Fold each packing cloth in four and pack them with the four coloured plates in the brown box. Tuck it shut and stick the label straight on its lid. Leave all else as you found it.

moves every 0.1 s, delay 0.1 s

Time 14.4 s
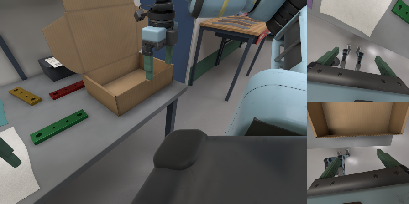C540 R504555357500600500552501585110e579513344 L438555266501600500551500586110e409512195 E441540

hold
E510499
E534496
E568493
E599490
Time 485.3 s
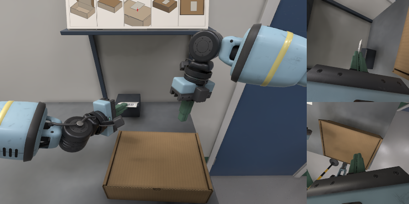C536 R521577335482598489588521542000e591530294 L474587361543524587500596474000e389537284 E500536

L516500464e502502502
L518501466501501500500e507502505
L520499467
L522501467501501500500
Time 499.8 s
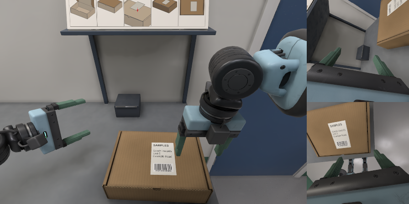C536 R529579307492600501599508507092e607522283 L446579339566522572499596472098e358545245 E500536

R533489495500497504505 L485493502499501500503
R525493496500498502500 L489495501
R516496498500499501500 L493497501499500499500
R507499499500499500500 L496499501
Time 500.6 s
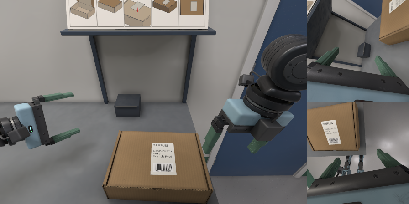C536 R544574305486599500598514511110e622526272 L439576339566523571500595470110e356545240 E500536

hold
L500500499
hold
hold
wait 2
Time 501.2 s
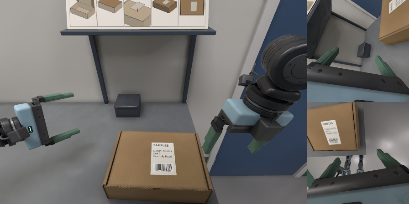C536 R544574305486599500598514511110e622526272 L439576339566523571500595470110e356545240 E500536

hold
hold
hold
hold
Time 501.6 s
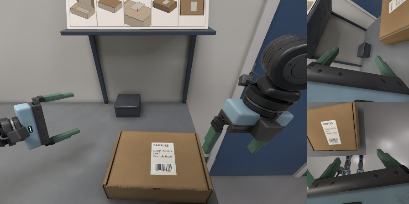C536 R544574305486599500598514511110e622526272 L439576339566523571500595470110e356545240 E500536

hold
hold
hold
hold
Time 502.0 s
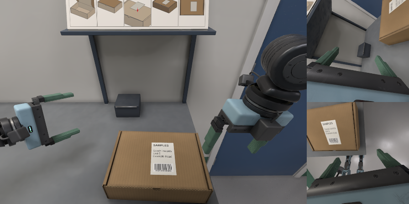C536 R544574305486599500598514511110e622526272 L439576339566523571500595470110e356545240 E500536

done
